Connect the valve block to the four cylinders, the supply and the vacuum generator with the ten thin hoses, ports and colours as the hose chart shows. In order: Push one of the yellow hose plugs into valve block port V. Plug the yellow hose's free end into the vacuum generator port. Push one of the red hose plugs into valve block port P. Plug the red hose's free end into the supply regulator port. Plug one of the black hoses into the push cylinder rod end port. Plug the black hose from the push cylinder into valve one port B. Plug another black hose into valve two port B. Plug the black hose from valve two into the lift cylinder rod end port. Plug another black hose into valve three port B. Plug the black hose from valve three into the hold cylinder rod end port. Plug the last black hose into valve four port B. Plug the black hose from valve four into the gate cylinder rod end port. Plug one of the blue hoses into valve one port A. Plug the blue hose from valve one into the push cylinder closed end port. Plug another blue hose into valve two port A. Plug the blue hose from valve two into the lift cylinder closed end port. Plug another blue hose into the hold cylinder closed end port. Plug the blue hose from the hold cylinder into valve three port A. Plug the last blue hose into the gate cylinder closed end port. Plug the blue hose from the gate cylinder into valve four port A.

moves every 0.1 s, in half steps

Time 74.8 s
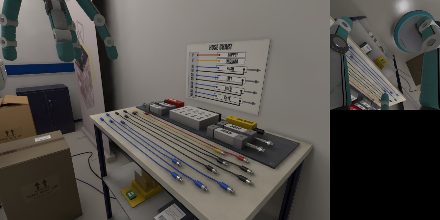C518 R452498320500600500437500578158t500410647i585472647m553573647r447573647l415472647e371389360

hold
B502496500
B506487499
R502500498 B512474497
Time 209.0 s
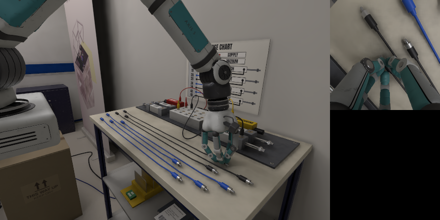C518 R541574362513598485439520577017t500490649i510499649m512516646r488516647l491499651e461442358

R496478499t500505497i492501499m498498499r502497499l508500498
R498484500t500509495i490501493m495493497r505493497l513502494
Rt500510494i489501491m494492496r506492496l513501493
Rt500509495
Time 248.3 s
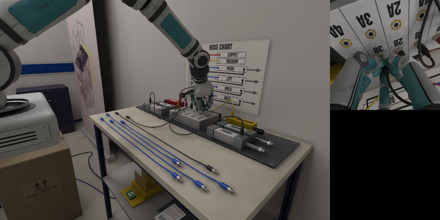C518 R544560446522591536549458577008t500487644i511496645m508509645r492509644l489496646e457447380

R498512498
R498514500t500514491i474509481m484481483r515481483l526509480
R498518500t500516490i471509478m483478480r517478480l529509477
R498522498t500518488i469510474m481476476r519476477l532510474
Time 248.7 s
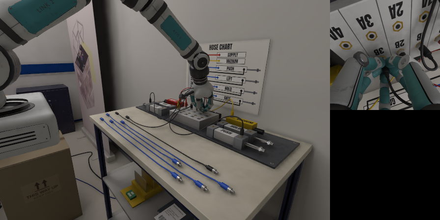C518 R544561446522591536549458576008t500488643i511497645m507509644r492509644l489497645e457448381

R498524498t500517488
R498524500
R498526500
R498522500
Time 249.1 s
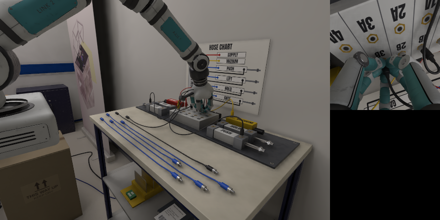C518 R544563446522591536549458576007t500488643i511498645m507509644r493509644l489497645e458449381

hold
hold
R498514500
R498506500
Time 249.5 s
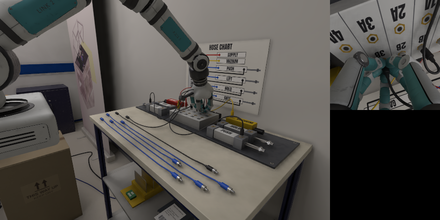C518 R544562446522591536549458576007t500488643i511497645m507509644r492509644l489497645e458449381

R500500500
R498496500
R498494500
hold
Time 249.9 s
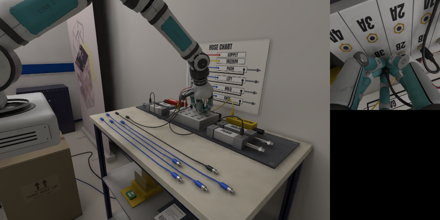C518 R544562446521591536549459577007t500488643i511497645m507509644r492509644l489497646e457448381

hold
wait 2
R500500500
R500506498500500498500
R498512498
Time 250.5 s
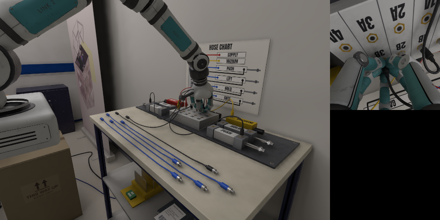C518 R544562446522591536548458577007t500488643i511497645m507509644r492509644l489497646e457448381

R498516500
hold
hold
R498510500
R498504500t500513492i476508482m485481484r515481484l525508482
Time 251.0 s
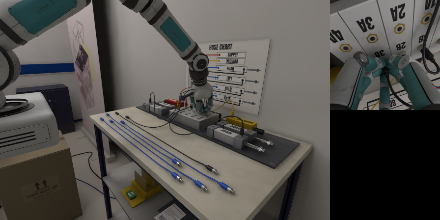C518 R544562446523591536548458577007t500488643i511497645m507509644r492509644l489497646e457448381

R498502500t500505497i491503495m495493495r505493495l509503495
R498500498502500500500t500499500i500501500m499500500r501500500l500501500
R498498498i500500499m500501500r500501500l500500499
R498498500t500500499i500500499l500500499
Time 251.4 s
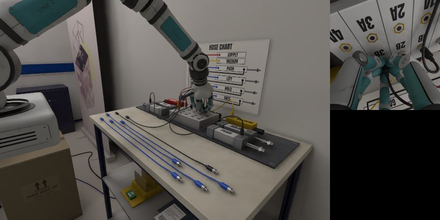C518 R544562446522590536549457576012t500486644i512496646m508510645r491510645l487496646e457448381

R498498500t500500499i500500499m500500499r500500499l500500499
Rt500498499i502500499m501502499r499502499l498500499
Ri503500499m502503499r498502499
Rt500498500i502500500l498500500
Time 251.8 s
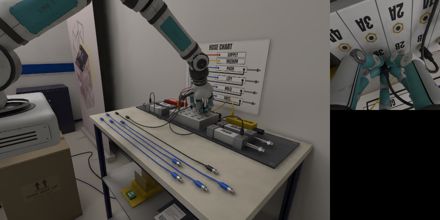C518 R544562447522590536549457576016t500484643i514496645m509512644r490512644l485496645e457448381

Rt500499500m501501500r499501500l499500500
R501492496t500501500
R501468496t500499502i503499501m502502502r499503502l497499501
R498440498t500498503i505498501m502503502r498504502l496498501
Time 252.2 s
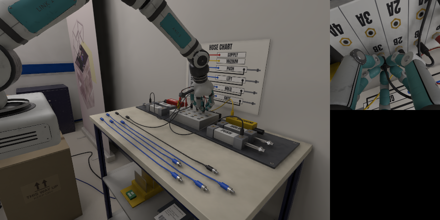C518 R544559446522590536549457576018t500483643i516496645m510513645r489513645l484495646e456447380

R496414497498504502500t500496503m502504502l496498501
R490398501496512501500r499503501
R467398505493526505500t500498501
R438414509491540509500
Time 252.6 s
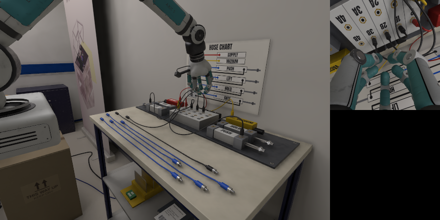C518 R539536447524592530560462570026t500479646i520494646m512517646r488517646l480494647e448438377

R415452514488548512500t500499500
R401488516488552514500
R395510517490558517500
R393518517489562519500
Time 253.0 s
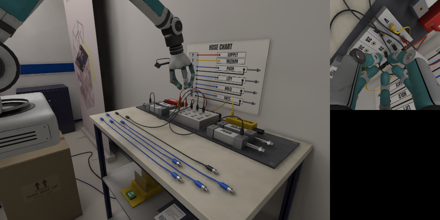C518 R517535451523597512588475541026t500478646i520494646m512517646r488517646l480494647e436431379

R391520517491566521500
R393520517495568523500
R393520515499570524500
R393520515501570524500
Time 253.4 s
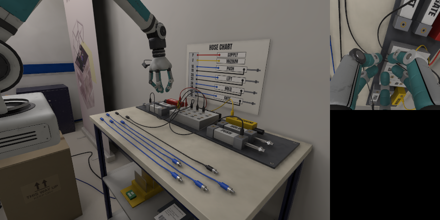C518 R496539454511599500599489498026t500478646i520494646m512517646r488517646l480493647e430431384

R391520515505570523500
R389522514509568523500
R385524514511566522500
R387526514511562520500
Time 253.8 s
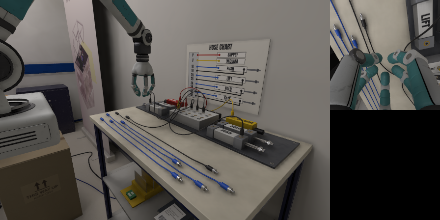C518 R471544458495600504586506449027t500478646i520494646m512517646r488517646l480493647e424428384

R399538512512554516500
R418552510510546512500
R445560506509534509500
R471564502509524507500
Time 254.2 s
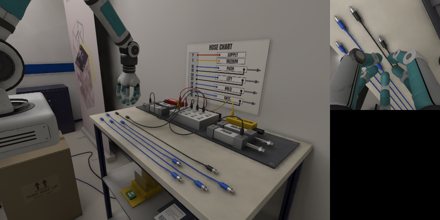C518 R451557461489598514560518422027t500478646i520494646m512517646r488517646l480493647e420427385

R488558496505514505500
R497544495
R500526498
R500508498
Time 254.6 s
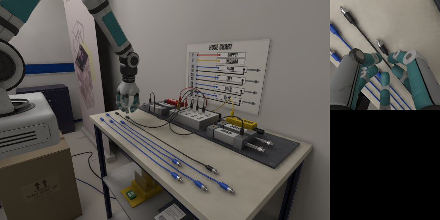C518 R451566461488598516557520420027t500478646i520494646m512517646r488517646l480493647e423431389

hold
hold
R495508507
R491520519502502500500
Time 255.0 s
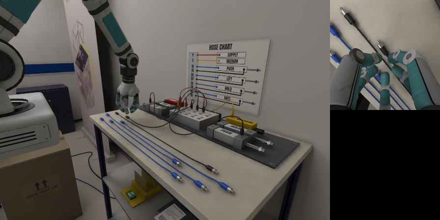C518 R450566462488598516557520420027t500478646i520494646m512517646r488517646l480493647e423431390

R491528521
R492530513
R495528505
R500522500502502498500
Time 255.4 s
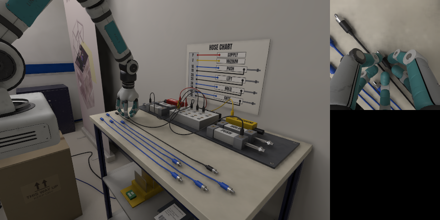C518 R449574466488598517556521420027t500478646i520494646m512517646r488517646l480493647e424435395

R500516498
R498510498
R500504498
hold
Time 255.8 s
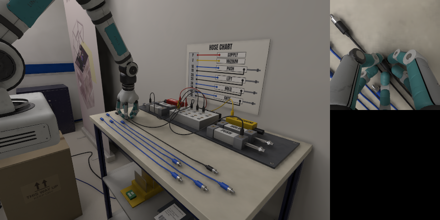C518 R449576466489598518556521420026t500479646i520494646m512517646r488517646l480493647e425436396

R498502500t500499501
R496502501
R493502503t500498501
R493502503t500500501i499500500m499499500r501499500l502501500
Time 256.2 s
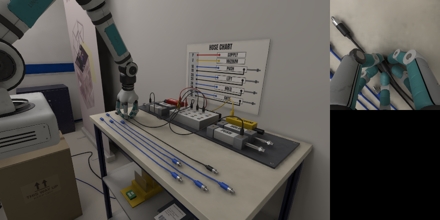C518 R448576467489598518556521420026t500479646i520494646m512517646r488517646l480493647e425437397

R496500501t500504501i496501500m497496500r503496500l505502500
R496500499t500499500
Rt500498500i496501500m497496500r503496500l505501500
R496502497i496501500m497496500r500499500l505501500
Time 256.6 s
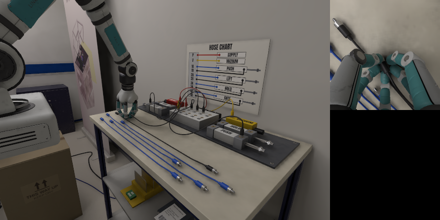C518 R448576468489598518556521420020t500480646i516495646m510513647r490514647l485495647e425437397

R498500500i496501501m497495500l505502500
Ri495501500m500500499l506502499
R498498500i495502500l501500499
Ri494502500
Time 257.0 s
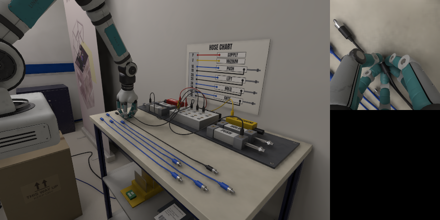C518 R447576468489598518556521420021t500479646i513496648m510513647r489514647l486496648e424437398

R498492498t500502499i495501497m495494497r503496498l507502497
R499486496t500504498i493501495m493491496r505493496l510503495
R499478496t500503499i495501495m495493497r504495497l509502496
R500476498
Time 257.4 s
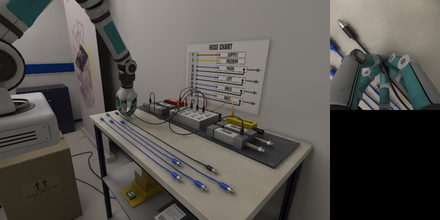C518 R447573468489598518556521420015t500481645i512496647m508510646r490512646l487496648e424436396

R500484498l508503496
hold
hold
R503484492t500503498i492503496m495495496r504496497l510504494
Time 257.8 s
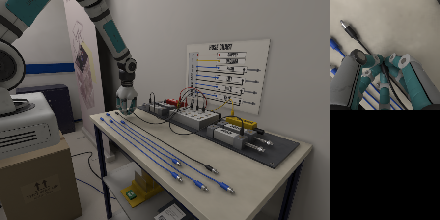C518 R447571468489598517556521420014t500481645i512496646m508510646r491511646l487496648e423435395

R508468485500498500500t500508496i485505491m490488492r508490493l518506489
R516448474t500514492i477508484m486482485r513483487l526508482
R523434465498496500500i476508483m485481484r513483486l527509481
R539424455496490497500
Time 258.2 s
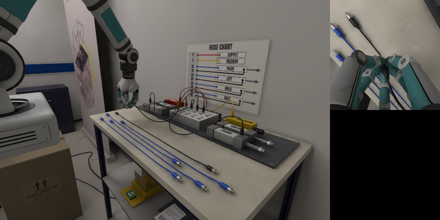C518 R451561463489598517557520421009t500485644i511496646m507508645r492509644l488496647e422430388

R556422449495486495500t500513492i473509479m484480481r514483485l529509477
R572434446493484495500t500515490i470510476m483478478r515481482l532510474
R585450443491482495500t500517489i468511473m481476475r517478479l535511470
R595468445491480493500
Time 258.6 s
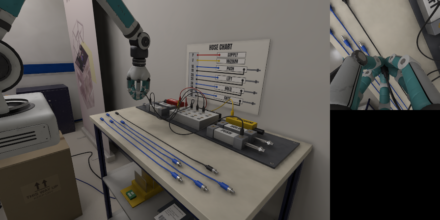C518 R469546450491599510568514428007t500485643i511496646m506507645r493508644l489496647e423425378

R599478445491480491500r516479480
R599482445491478491500i469511474l534510471
R599482445491476491500
R601484446492476489500
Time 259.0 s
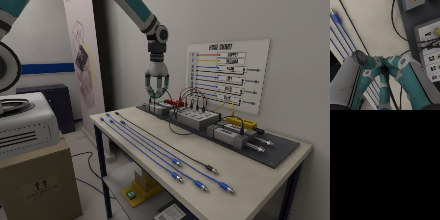C518 R491543438496600503580505441007t500485643i511496646m506507644r493508643l489496647e429427376

R601484446493476489500
R599484445493474489500
R599484445492474487500r516480481
R599484445494474487500
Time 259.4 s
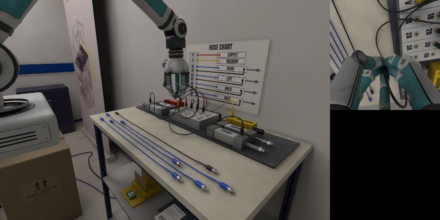C518 R513540427504600498590495458007t500485643i511496646m506507644r493508643l488497647e436429374

R597484445494474487500
R597484445496474485500t500514491i471509477m484478480r514483485l533509474
R598484447496476485500t500515490i470510475m483477478r515482483l534509472
R599482445496476487500t500516489i468510473m483476476r515480482l536509469
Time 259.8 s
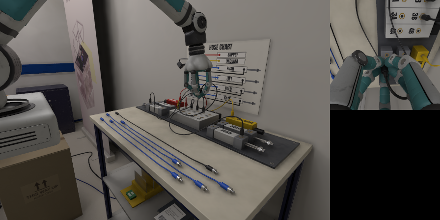C518 R536536415514599497596485476007t500485643i511496646m506507644r493508644l489496647e444433372

R599484445498476488500
R599484445498478486500i469510474l535509470
R597484445498480488500t500517489m482476476r517478479l534511472
R596484447499480490500
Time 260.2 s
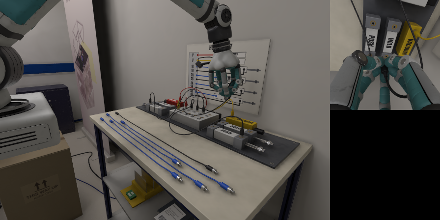C518 R555533404522598498597478491007t500485643i511496646m506507644r493508643l489496647e453438368

R596488447499482490500
R590506448499484490500
R581528455501486490500
R555548469501490492500
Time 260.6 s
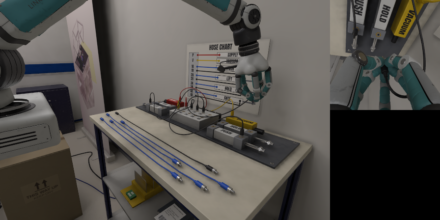C518 R578537393529596502596471504007t500486643i511496646m506507644r494508643l489497647e464448365

R524560485
R505556497501498496500
R498542500t500515490i471510477m483478479r515480481l531510475
R498522500t500511493i477508483m487483485r511485487l526508481
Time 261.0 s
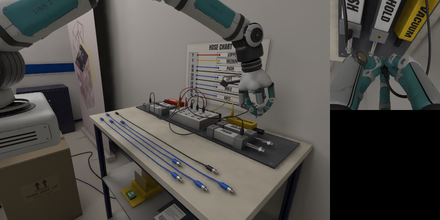C518 R580548392530595503595470506007t500485643i511496646m506507644r493508643l488497647e468453365

hold
Rt500511494l526508482
hold
hold
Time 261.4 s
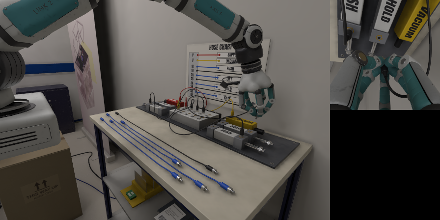C518 R580548392530595503595469506007t500485644i511496646m506507645r493508644l488496647e468453365

hold
R496498499
hold
hold
R498498500
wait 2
R491516505498500500500
R486534510498500502500
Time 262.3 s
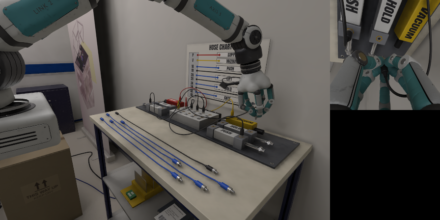C518 R579550392530595502595469506007t500485644i511496646m506507645r493508644l488496647e468453365

R488544510498500502500
R491542507
R493534503498500500500
R496524499
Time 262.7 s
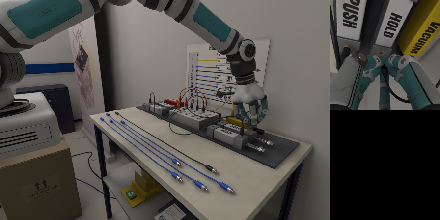C518 R577559394530596500595470506007t500485644i511496646m506507645r493508644l488496647e470456367

hold
R498502498
hold
hold
R498498500
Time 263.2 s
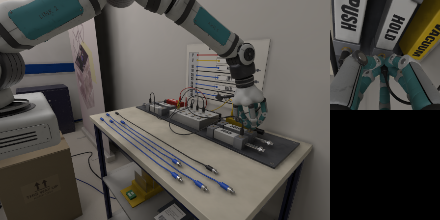C518 R577561394530596500595470506007t500485644i511496646m506507645r493508644l488496647e470457367

R498504500
R498508500
R496512499
R498516500t500514492i473509480m485480482r513482485l530508478
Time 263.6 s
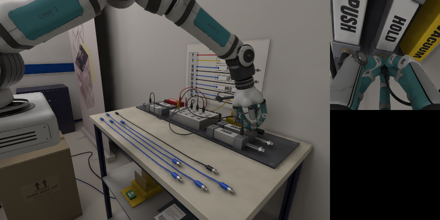C518 R577562394530595500595470506007t500485644i511496646m506507644r493508643l488497647e470458367

R498518500t500516490i471510477m483477479r515480482l532509475
R498522500t500518488i468510473m482475475r517478478l535510471
R496524499t500517488
R496526499t500517489r516477478l535509471
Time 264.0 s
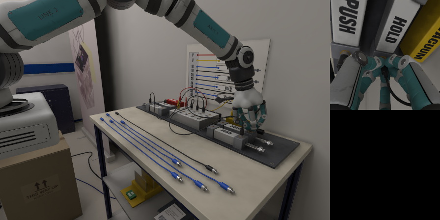C518 R577563394530595500595470506006t500486643i511497646m506508644r494509643l488498647e471458368

R498528500
R498526500
hold
hold
R498514500
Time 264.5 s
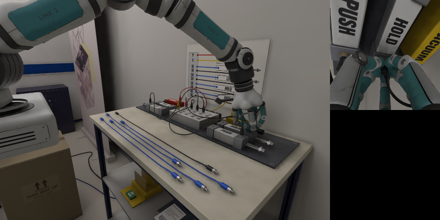C518 R577564394530595500595470506006t500486643i511497645m505507644r494508643l488498647e471459368

R498506500
R498502500
R498498500
R498496500
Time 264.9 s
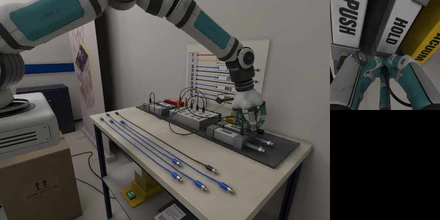C518 R577564394529596500595471506006t500486643i511496646m506507644r494508643l488497647e471459368

hold
R498494500
Rt500515490i471510477m484478479r515480482l532509475
Rt500516489i470510475m483477477r515479480l533510473
Rt500518488i468511473m482476476r516478479l534510471
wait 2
R498502500
R498508500500500498500
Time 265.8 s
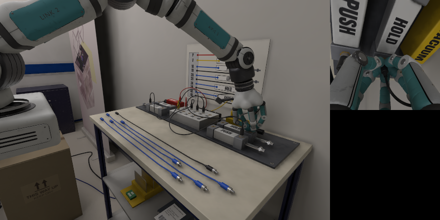C518 R577564394530595500595470506006t500486643i511496646m506507644r494508643l488497647e471458368

R498514500
R498516500
R498516500
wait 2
R498512500
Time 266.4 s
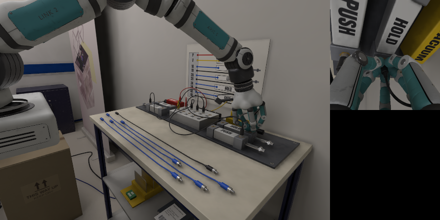C518 R577564394531595500595469506006t500486643i511497646m505507644r494508643l488498647e471458368

R498506500t500517489i469510474r516478479l534509472
R498502500t500512493i477507483m487483485r511484487l525507481
R498500500t500501499i495502494m498498496r502498497l507501493
Rt500494503i508497501m506509502r494508503l493497500
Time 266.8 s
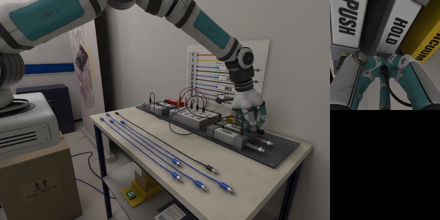C518 R577564394530595500595470506009t500485644i512496645m506508644r493509643l487497646e471458368

R498498498t500493503i510497501m508511502r493510503l491496500
Rt500493503i511497502m507510503r493510504l491496501
Ri505498501m503505501r497505501l495498500
Ri501500500m501501500r499501500l499499500
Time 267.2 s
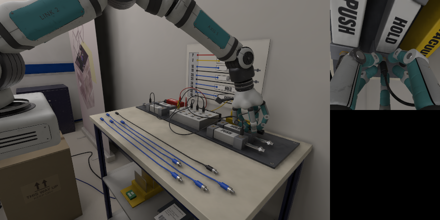C518 R577563394530595500595470506028t500479646i521493647m513518646r487518646l479493646e471458368

hold
R498494500
R498470500r501499500
R498440500t500499500
R498410498500492500500t500501499
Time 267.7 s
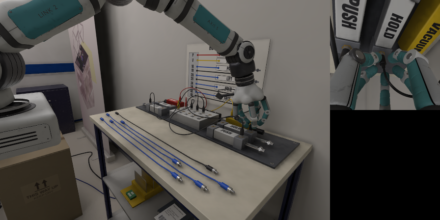C518 R577557394530595500595470506029t500477647i521493646m513518646r487518646l479493646e469455367

R493394495499480504500
R476396482499458510500t500501500
R458414468496438516500
R441452457494428517500
